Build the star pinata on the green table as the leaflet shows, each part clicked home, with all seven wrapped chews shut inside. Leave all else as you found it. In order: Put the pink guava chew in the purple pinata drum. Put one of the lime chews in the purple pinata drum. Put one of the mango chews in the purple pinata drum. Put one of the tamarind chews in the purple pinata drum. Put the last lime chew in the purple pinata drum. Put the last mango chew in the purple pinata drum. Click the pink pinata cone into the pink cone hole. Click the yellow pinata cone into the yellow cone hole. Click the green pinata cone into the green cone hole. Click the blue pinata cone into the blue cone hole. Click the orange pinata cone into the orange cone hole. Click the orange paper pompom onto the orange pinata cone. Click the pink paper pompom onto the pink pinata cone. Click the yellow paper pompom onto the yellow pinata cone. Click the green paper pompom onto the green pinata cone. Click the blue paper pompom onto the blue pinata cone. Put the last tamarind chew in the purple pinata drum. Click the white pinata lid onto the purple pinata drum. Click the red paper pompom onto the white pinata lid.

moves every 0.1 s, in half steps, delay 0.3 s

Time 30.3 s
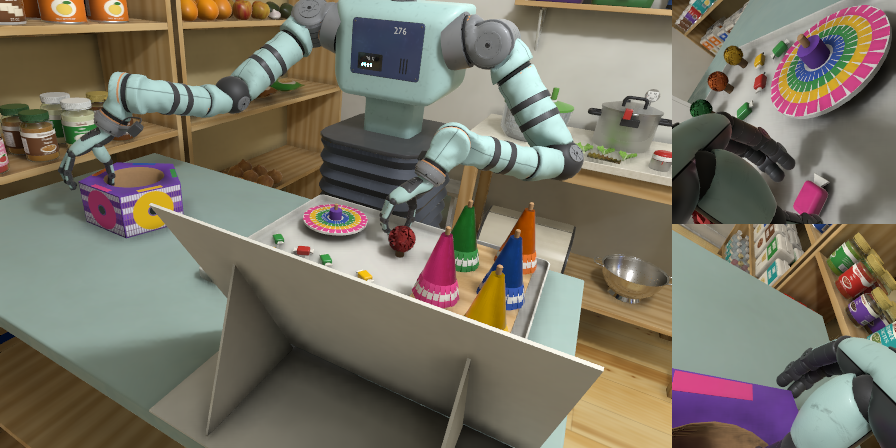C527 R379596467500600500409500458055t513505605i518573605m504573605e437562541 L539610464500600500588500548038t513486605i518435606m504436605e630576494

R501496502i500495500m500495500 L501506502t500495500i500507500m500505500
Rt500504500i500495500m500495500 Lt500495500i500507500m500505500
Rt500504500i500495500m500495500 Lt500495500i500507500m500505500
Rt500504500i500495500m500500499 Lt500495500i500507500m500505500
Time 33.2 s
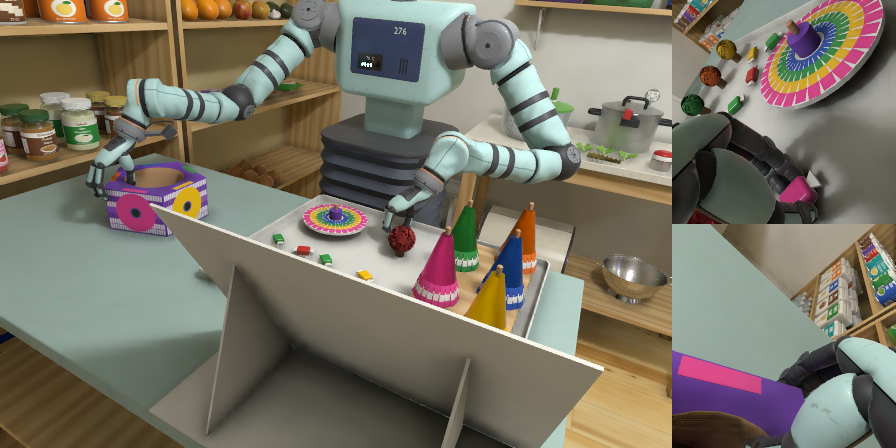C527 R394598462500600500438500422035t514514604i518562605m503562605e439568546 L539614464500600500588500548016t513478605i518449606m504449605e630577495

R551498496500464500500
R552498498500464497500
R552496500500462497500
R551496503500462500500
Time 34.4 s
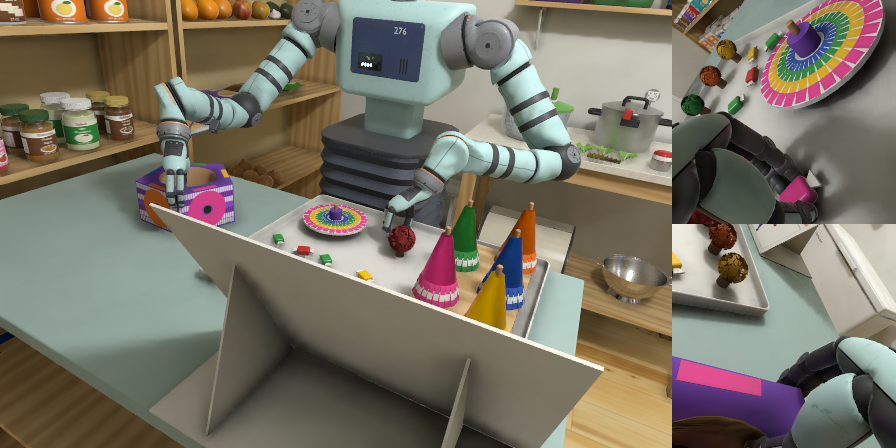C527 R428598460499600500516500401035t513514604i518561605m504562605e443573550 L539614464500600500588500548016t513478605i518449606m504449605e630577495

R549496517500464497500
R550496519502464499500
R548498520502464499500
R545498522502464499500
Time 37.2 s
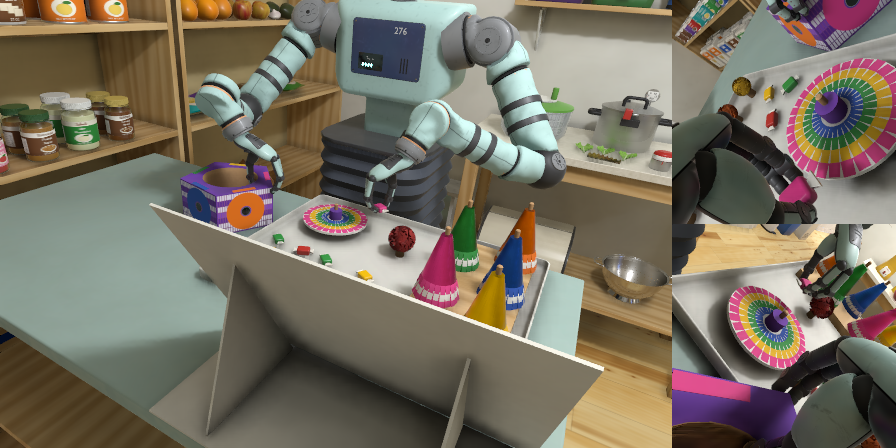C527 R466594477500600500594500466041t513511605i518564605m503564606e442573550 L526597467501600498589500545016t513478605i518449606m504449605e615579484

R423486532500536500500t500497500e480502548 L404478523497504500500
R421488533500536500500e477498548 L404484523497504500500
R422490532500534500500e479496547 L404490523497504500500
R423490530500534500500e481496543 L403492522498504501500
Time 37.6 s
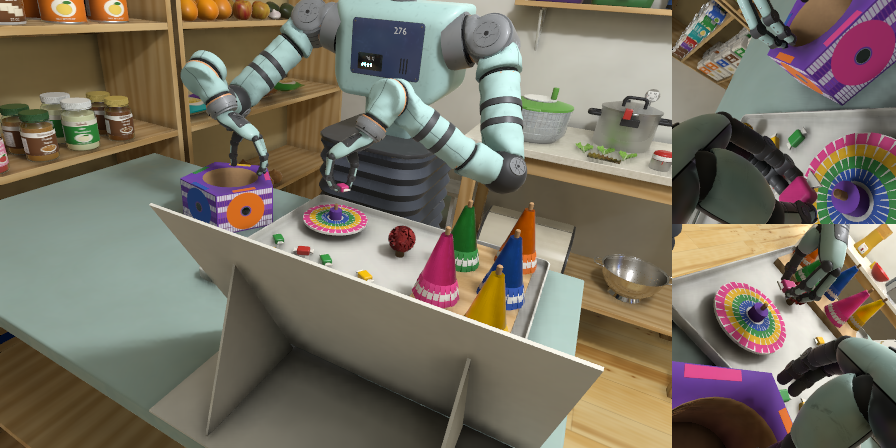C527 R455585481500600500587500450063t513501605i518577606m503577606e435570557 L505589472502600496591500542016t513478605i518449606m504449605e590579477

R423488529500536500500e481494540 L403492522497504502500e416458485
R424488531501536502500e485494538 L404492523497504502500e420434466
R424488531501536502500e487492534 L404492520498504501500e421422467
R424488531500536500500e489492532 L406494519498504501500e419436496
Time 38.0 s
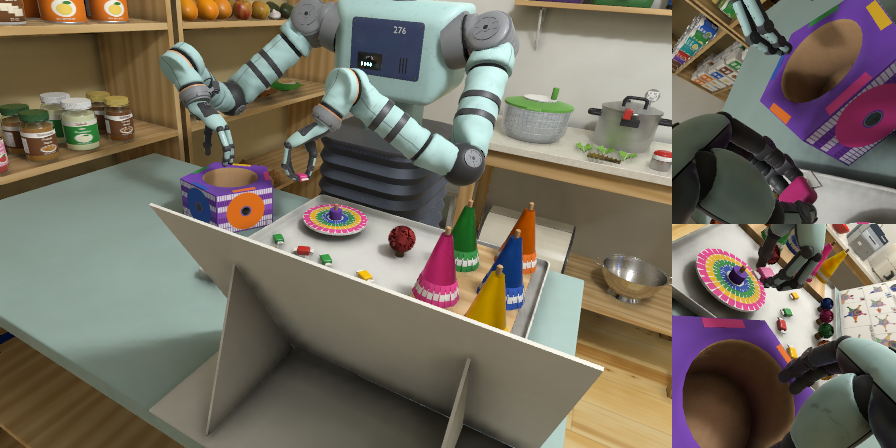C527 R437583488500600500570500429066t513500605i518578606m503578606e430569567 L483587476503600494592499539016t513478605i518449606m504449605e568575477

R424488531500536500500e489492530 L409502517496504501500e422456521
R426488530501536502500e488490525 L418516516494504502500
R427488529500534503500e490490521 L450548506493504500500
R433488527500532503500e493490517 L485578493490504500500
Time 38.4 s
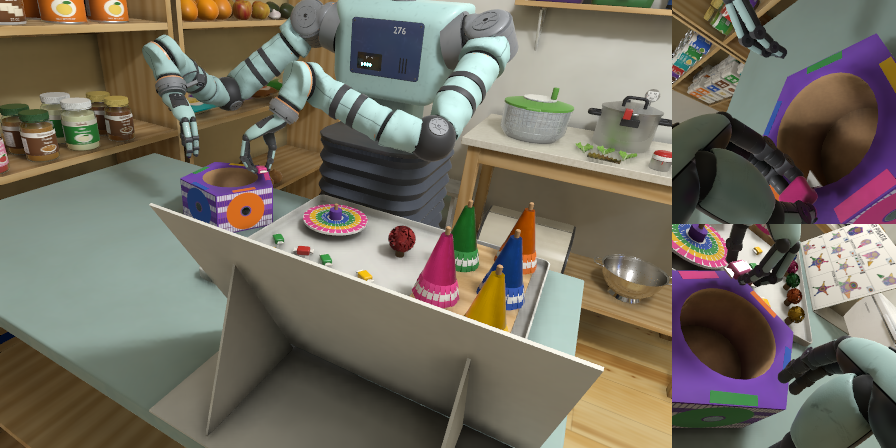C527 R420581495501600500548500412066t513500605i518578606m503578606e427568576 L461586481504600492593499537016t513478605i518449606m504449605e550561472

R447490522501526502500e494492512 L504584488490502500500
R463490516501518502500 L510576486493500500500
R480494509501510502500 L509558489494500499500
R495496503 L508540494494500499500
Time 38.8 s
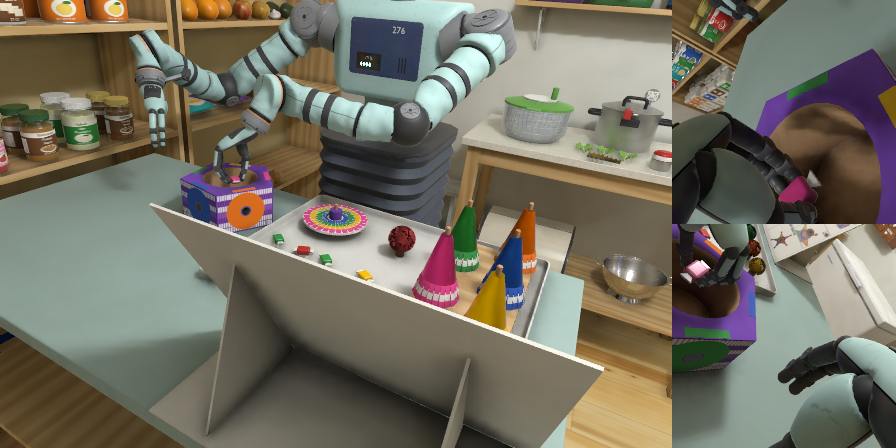C527 R403580501501600500523500403066t513500605i518578606m503578606e425566582 L448597482506599486594499534016t513478605i518449606m504449605e540558478

L506520498
L503504500
hold
hold
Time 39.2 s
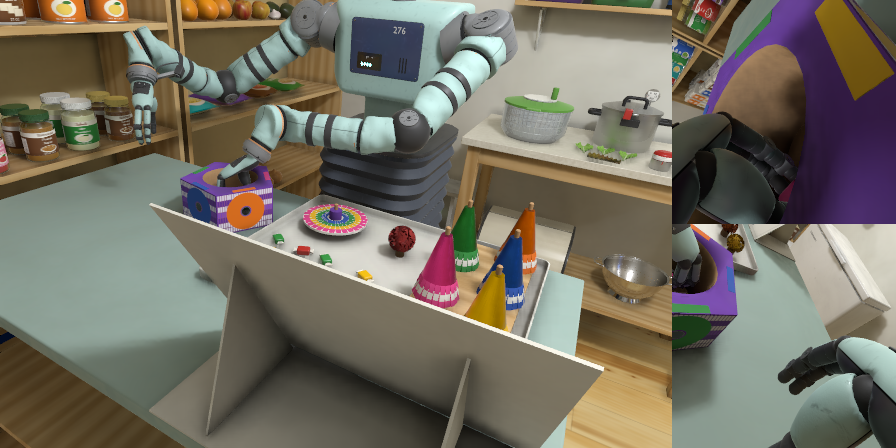C527 R397579503500600501514501401066t513500605i518578606m503578606e424565583 L450610480507598481594500534016t513478605i518449606m504449605e541562481

hold
R503496500
hold
R504496499 L506496501
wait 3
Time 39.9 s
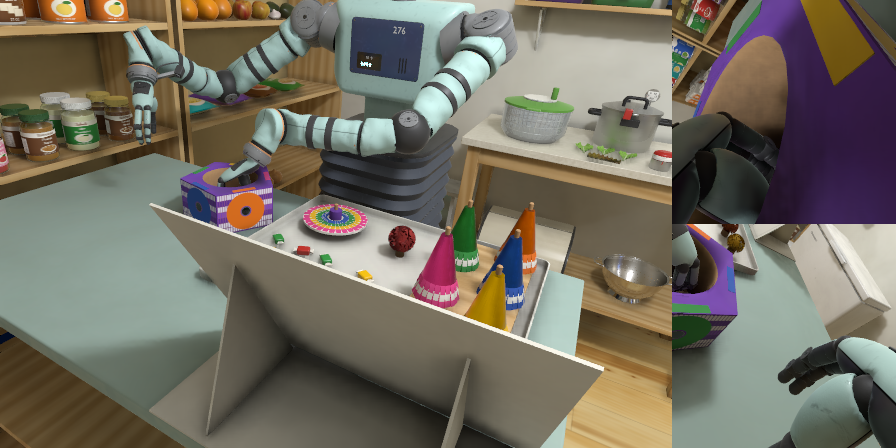C527 R397579503500600501515501401066t513500605i518578606m503578606e424565583 L450611480507598480594500534016t513478605i518449606m504449605e541562481

Lt501495499i500504499m500501499
L501492502t501500500i500501500m500501500
L501478504501500502500t500501500i500499500m500499500
R503496500 L500460507504500502500t500501500i500498500m500498500
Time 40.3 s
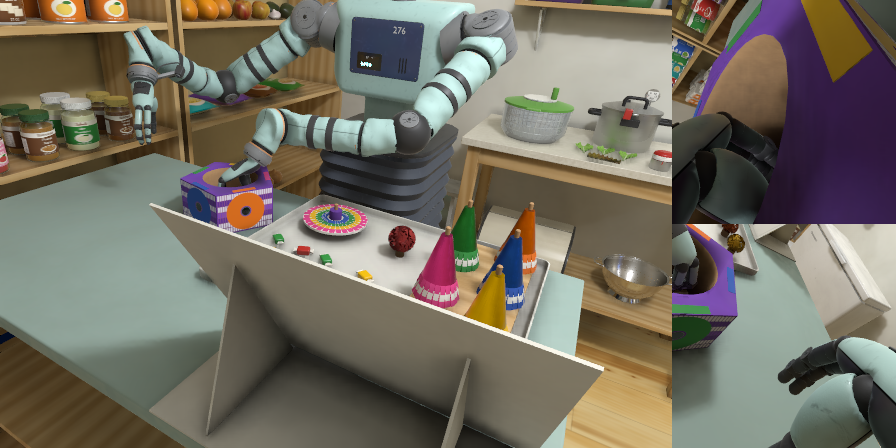C527 R397579503500600501515501401066t513500605i518578606m503578606e424565583 L450611480507598480594500534016t513478605i518449606m504449605e542562481

L499436508507500503500t500502500i500498500m500497500
L498416511510500503500t500503500i500497500m500497500
L500404510511498505500t500507500i500489499m500491500e492470481
L508406501512494504500t500511500i500485499m500487500
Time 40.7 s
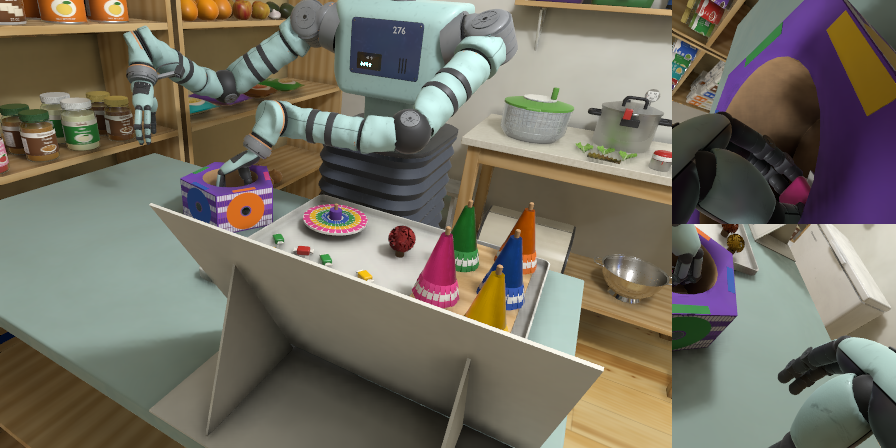C527 R397579503500600501515501401066t513500605i518578606m503578606e424565583 L449607481506598482594500534019t513479605i518448606m504448605e542561480

L534442471510490503500m500487500
L562482439508486504500t500504499m500492500
L577502424507486503500
L578508423507486503500
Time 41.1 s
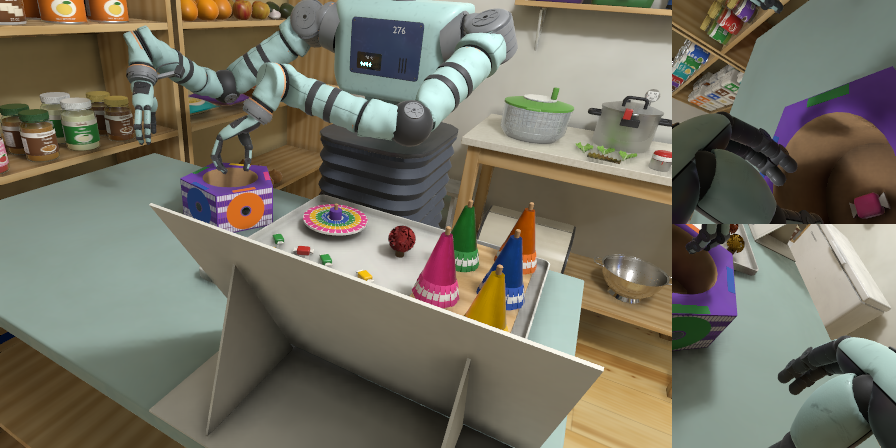C527 R397579503500600501515501401066t513500605i518578606m503578606e424565583 L450586482503600491593500537039t513488605i518435606m503437605e541556476

L576516424507484503500
L573524430506486501500
L557544445503488500500
L538562464503488500500
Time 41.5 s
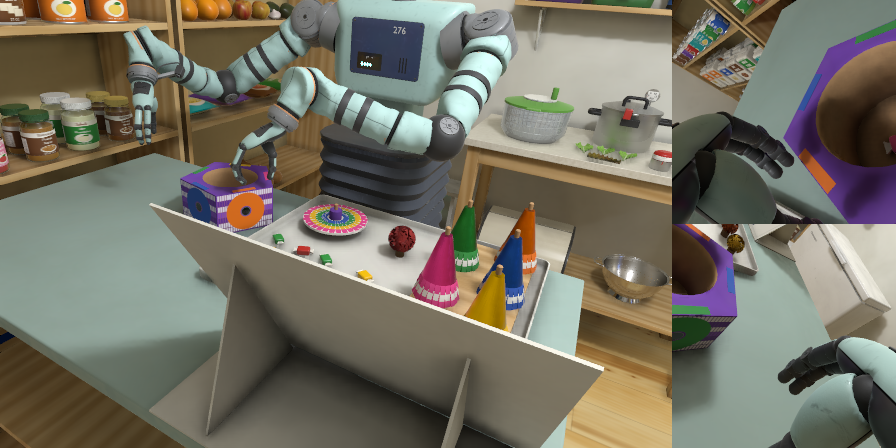C527 R397579503500600501515501401066t513500605i518578606m503578606e424565583 L466587465501600496588501547046t513490604i518431606m503431605e556561468

L522562480
L510548493501498502500
L504526499
hold
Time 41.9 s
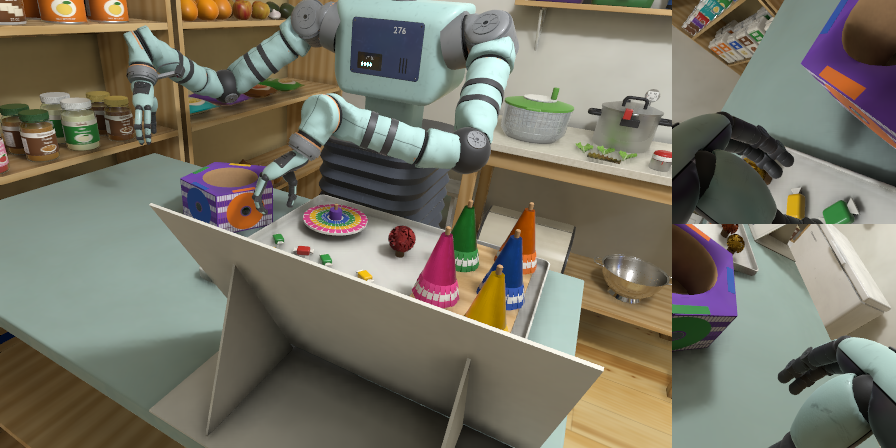C527 R397579503500600501515501401066t513500605i518578606m503578606e424565583 L476598455501600500584500555046t513490604i518431606m503431605e569565466

hold
hold
L501508502t500494500i500505500m500505500
L500518500
L502524499i500505500m500505500
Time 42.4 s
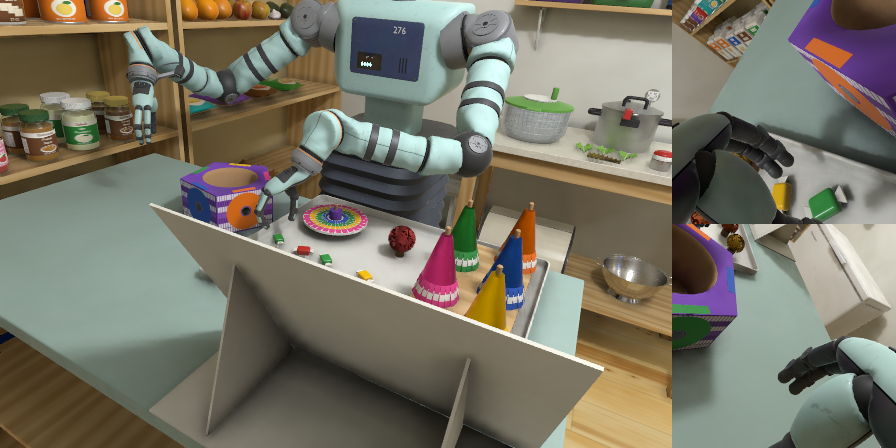C527 R397579503500600501515501401066t513500605i518578606m503578606e424565583 L477604454500600500584500555046t513490604i518431605m503431605e571568468

L502526499t500496500i500506500m500505500
L503522500t500497500i500506500m500505500
L503520500t500497500i500506500m500505500
L503516500t500497500i500506500m500505500
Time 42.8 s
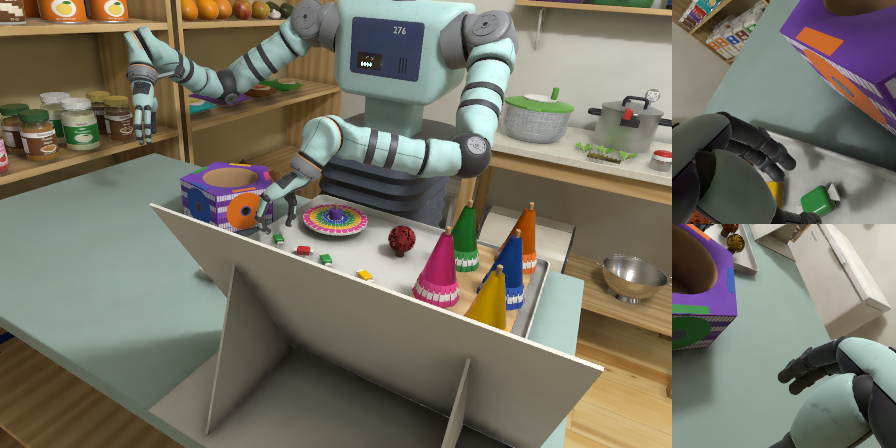C527 R397579503500600501515501401066t513500605i518578606m503578606e424565583 L476608454500600500584500555036t513485604i518436606m503436605e570569469

L503510500t500497500i500506500m500505500
L503504500t500496500i500506500m500505500
Lt500496500i500506500m500505500
Lt500496500i500506500m500505500
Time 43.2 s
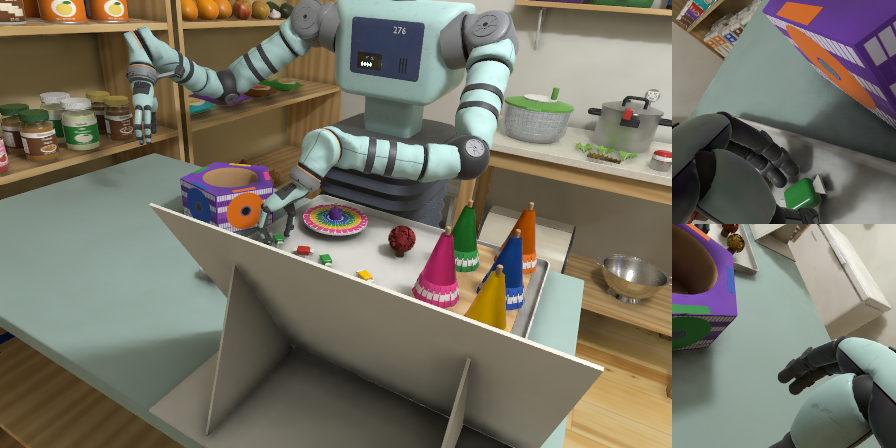C527 R397579503500600501515501401066t513500605i518578606m503578606e424565583 L476613454500600500584500555026t513481604i518443606m504442605e570570470

Lt500501500i500503500m500506500
Lt500496499i500504498m500501499
Lt500492498i499505498
Lt500491498
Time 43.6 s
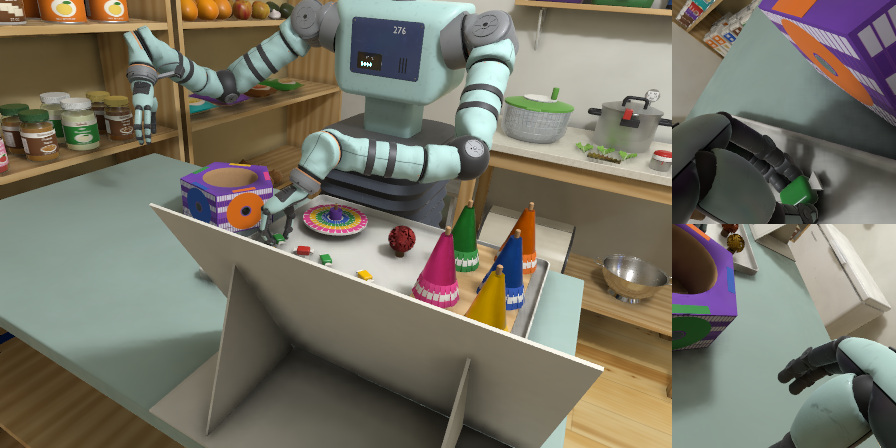C527 R397579503500600501515501401066t513500605i518578606m503578606e424565583 L476614454500600500584500555018t513479605i518449606m504447606e570571471

Lt501491498m500502499
L501494502m500503499
L501476502t501492499i500506498
L501454504e497484485
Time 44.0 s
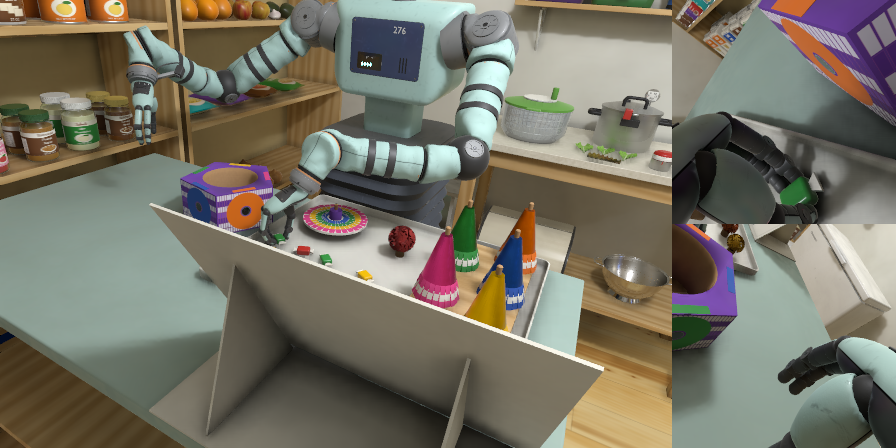C527 R397579503500600501515501401066t513500605i518578606m503578606e424565583 L476614454500600500584500555017t512479604i517450606m503448605e570571471

L495436511500502500500
L485422518503504500500
L473414531504506502500
L464412542504510502500
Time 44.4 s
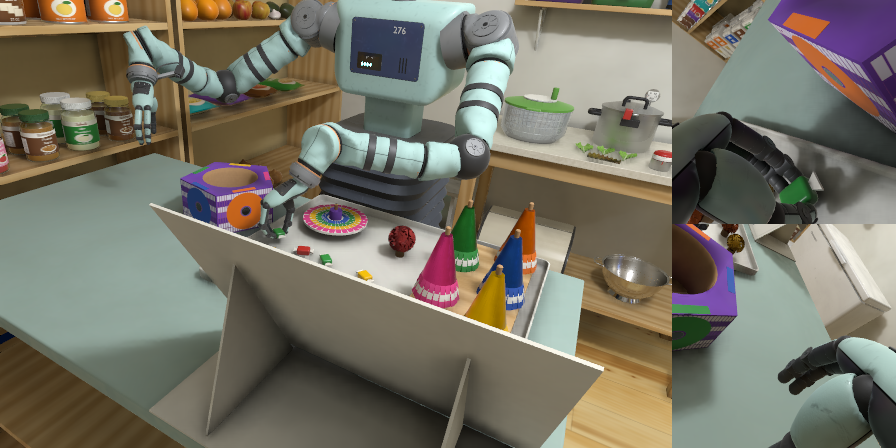C527 R397579503500600501515501401066t513500605i518578606m503578606e424565583 L476609454500600500584500555017t513478604i518450606m503448605e570569469

L455424551504512502500
L446442559504512502500e439468504
L439468570507512503500e439460504
L435492575507514503500e439468514
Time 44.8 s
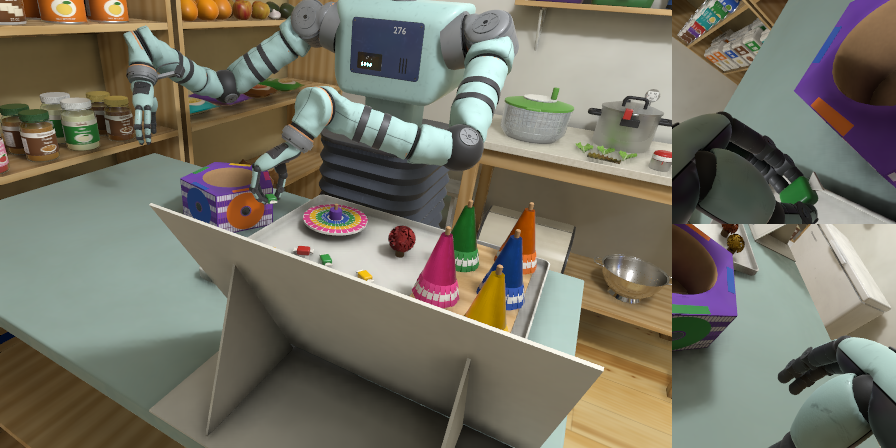C527 R397579503500600501515501401066t513500605i518578606m503578606e424565583 L470591461499600502586500550017t513478605i518450606m503448605e564564467

L437512574507514503500
L442530570509514506500
L459556556510510508500
L478580538510506508500
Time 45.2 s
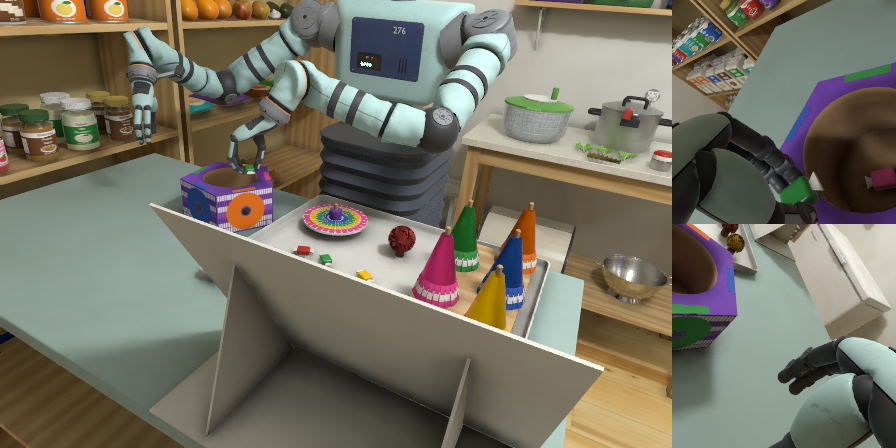C527 R397579503500600501515501401066t513500605i518578606m503578606e424565583 L456584475498600506591499542017t513478605i518450606m503448605e550556468

L490584524509502506500
L497576517509500506500
L500562514508500504500
L501544509505500504500
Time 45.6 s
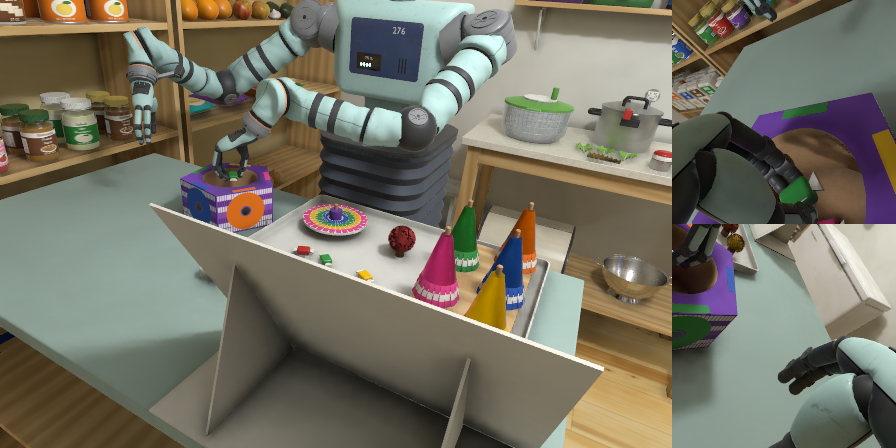C527 R397579503500600501515501401066t513500605i518578606m503578606e424565583 L446596488496599513594499535017t513478605i518450606m503448605e543560477

L502522503
L502504503
hold
hold
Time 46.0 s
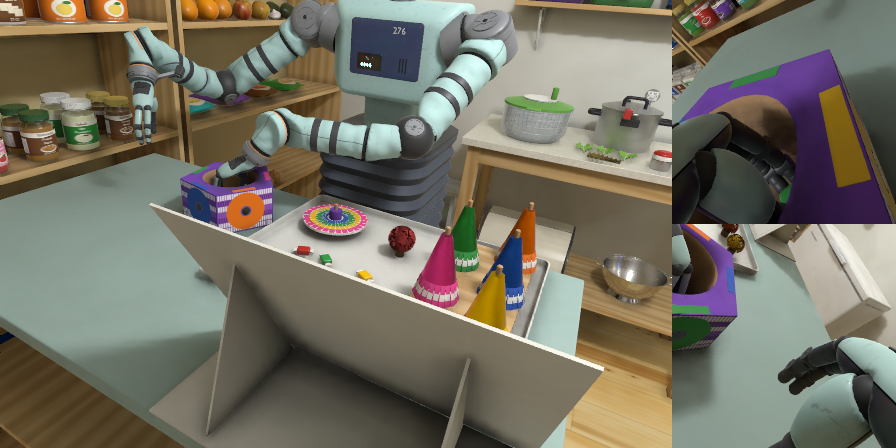C527 R397579503500600501515501401066t513500605i518578606m503578606e424565583 L445610491493598519594500534017t513478605i518450606m503448605e544565482

L503496500t500493498i500505499m500501500
L503492500t500497499i500502499
L505480497499500498500t500501500i500500499m500500499
L505464494496500498500t500501500i500499500m500499500
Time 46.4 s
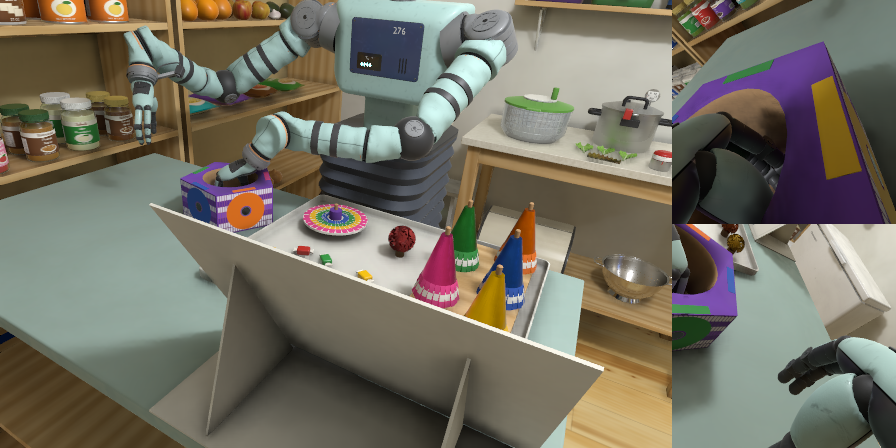C527 R397579503500600501515501401066t513500605i518578606m503578606e424565583 L445611491493598519594500535017t513478605i518450606m503448605e544566482

L508442490493500497500t500501500i500498500m500498500
L509424484492500499500t500502500i500497500m500497500
L511412480490498497500t500504500i500496500m500496500e492462471
L513410476489492495500t500508500i500488500m500490500e489456471
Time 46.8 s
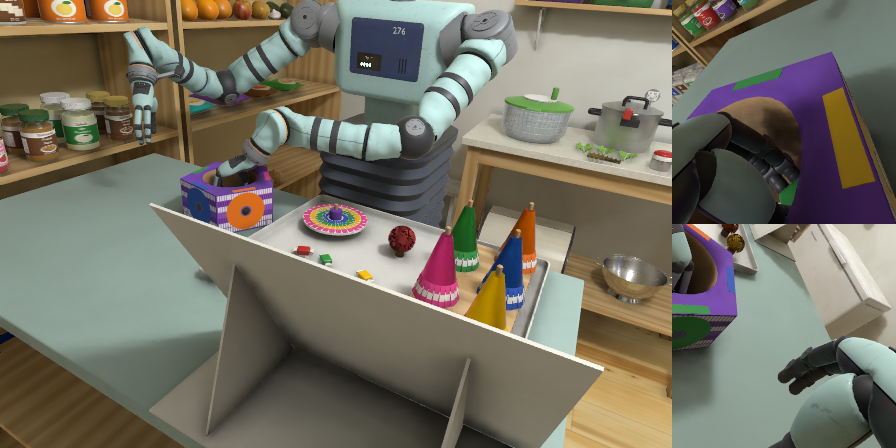C527 R397579503500600501515501401066t513500605i518578606m503578606e424565583 L445607490494598518594500535019t513480605i518449605m503448605e544565481

L518434470492482496500t500511500i500484500m500487500e496472481
L524466464495472496500t500507500i500488500m500489500
L532488451497466495500t500503500
L538500442497466495500
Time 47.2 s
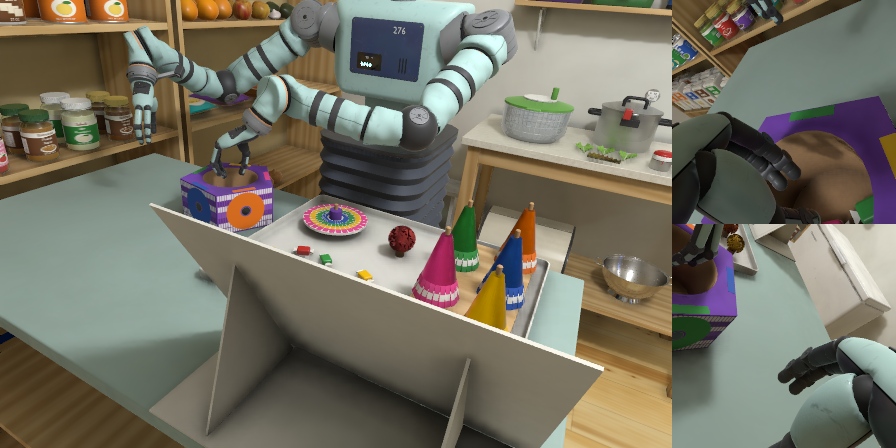C527 R397579503500600501515501401066t513500605i518578606m503578606e424565583 L447590486495599511593500537029t512484605i518444606m503442605e543557475

L543504436498466497500
L543504433498466497500
L545508432498464497500
L543510436495466496500
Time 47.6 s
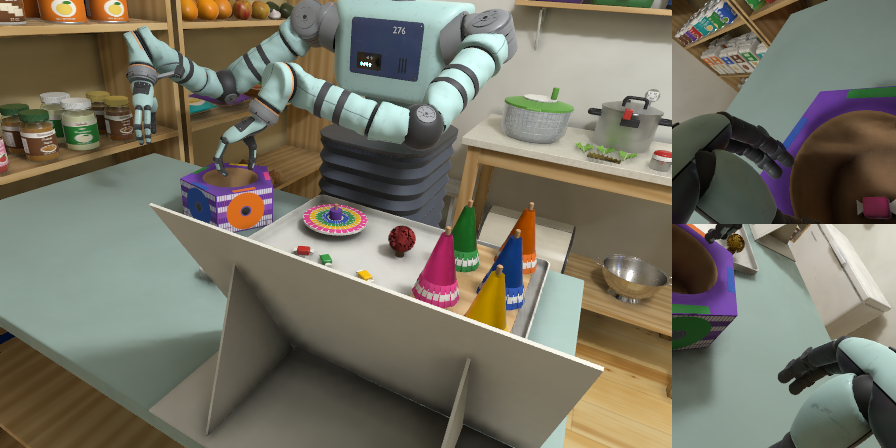C527 R397579503500600501515501401066t513500605i518578606m503578606e424565583 L453586475497600507581499558046t512491605i518432606m503432605e546557472

L540514438495466496500
L538518442498466497500
L535524446498466497500e509504496
L533528453495466496500e504502499
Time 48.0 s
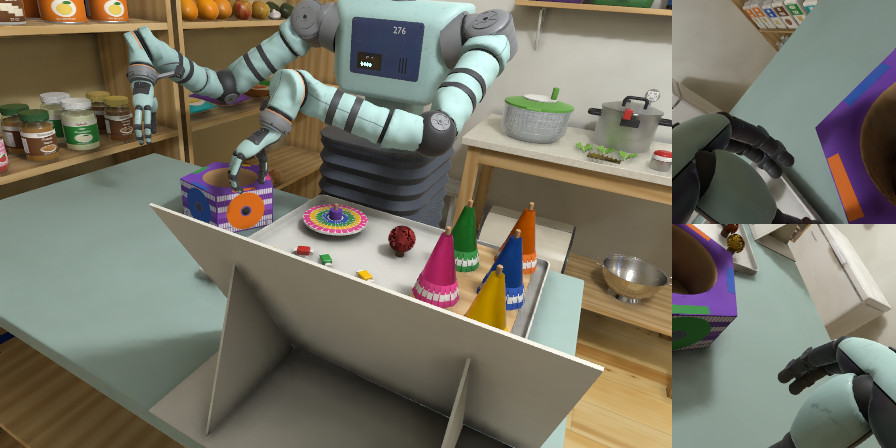C527 R397579503500600501515501401066t513500605i518578606m503578606e424565583 L462588460497600504563499577047t512491605i518432606m503431605e552559470

L531532457495466496500
L525534463496470498500
L517536476497480500500
L511536488499490498500
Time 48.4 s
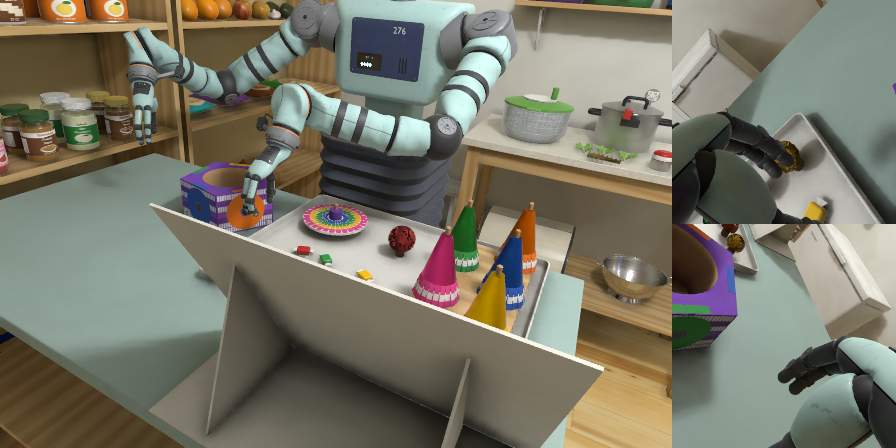C527 R397579503500600501515501401066t513500605i518578606m503578606e424565583 L470594447499600502541499591047t512491605i518432606m503431605e555561469

L507522495
hold
hold
hold
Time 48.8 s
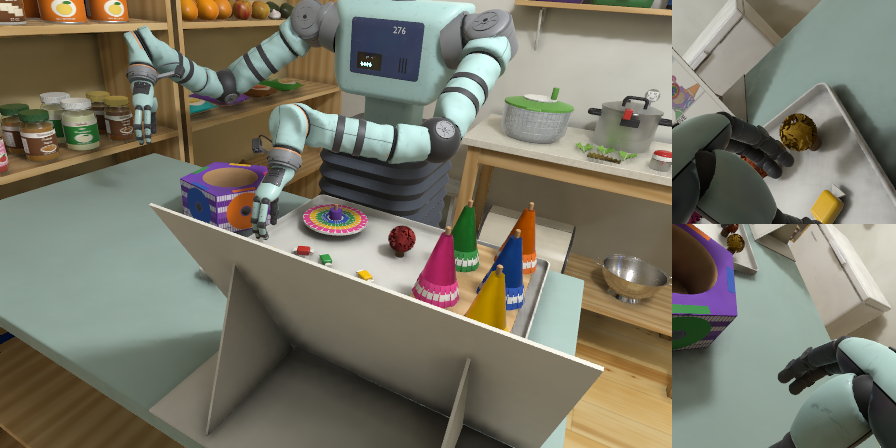C527 R397579503500600501515501401066t513500605i518578606m503578606e424565583 L473603441500600500526500597047t512491605i518432606m503431605e554563471

L503512500t500494500i500505500m500505500
L504528499
L506532501500500503500t500494500i500505500m500505500
L504530502t500495500i500506500m500505500
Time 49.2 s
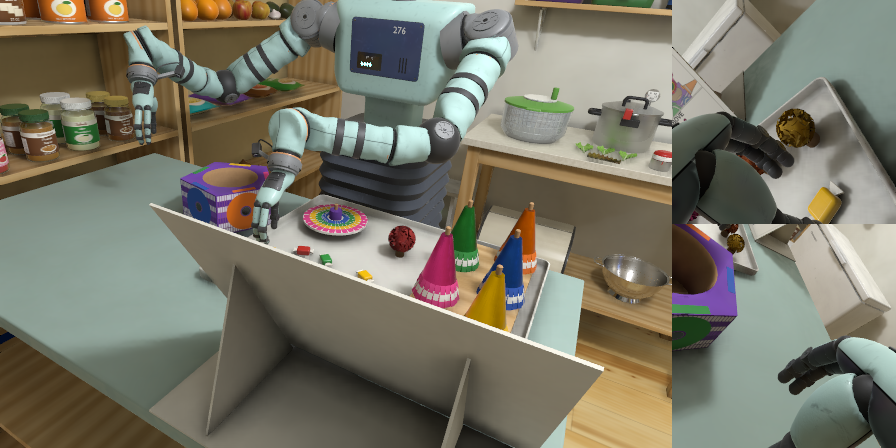C527 R397579503500600501515501401066t513500605i518578606m503578606e424565583 L473604441500600500526500597046t512490605i518432606m503431605e554563471

L503524500t500496500i500506500m500505500
L503516500t500495500i500506500m500505500
L503508500t500495500i500506500m500505500
Lt500495500i500506500m500505500
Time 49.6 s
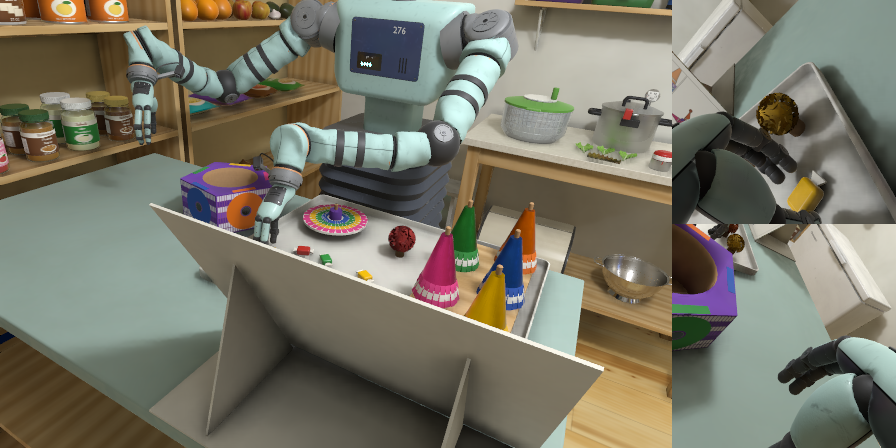C527 R397579503500600501515501401066t513500605i518578606m503578606e424565583 L474612441500600500525500597032t512483605i518439606m503438605e555565472

Lt500495500i500506500m500505500
Lt500494499i500507499m500505500
Lt500499499i500502499m500505500
Lm500505500
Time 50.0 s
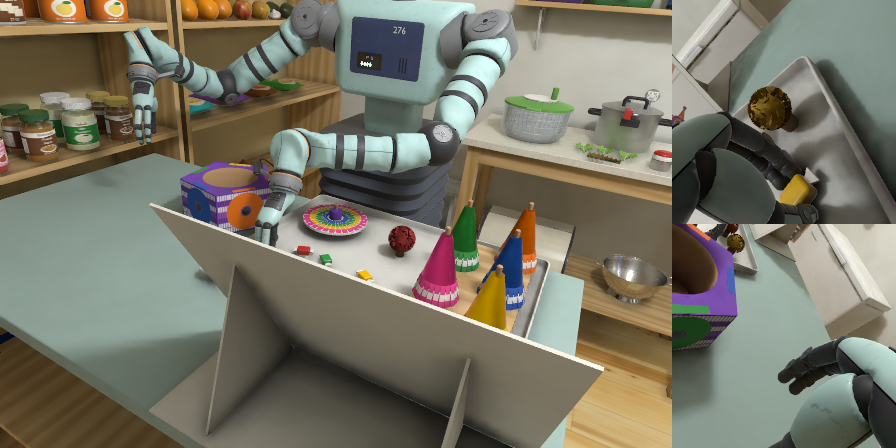C527 R397579503500600501515501401066t513500605i518578606m503578606e424565583 L474614441500600500526500597021t513479605i518446606m503445605e555565473

Lt501497499i499503499m500500499
Lt501491499i499506499
Lt501490498m500500499
hold
